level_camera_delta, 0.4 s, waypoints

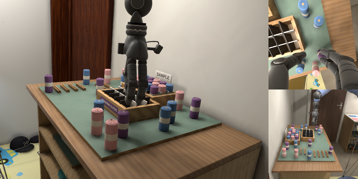R 8 207 663, 0 100 -1, 24 -1 -97, 44, tips 0 -34 176, 15 33 178, -15 32 178. Base. Camera 339, 2 28 96, 100 -8 0

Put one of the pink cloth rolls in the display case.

R468496417501518500501t500500500i500500500m500500500 B500500500
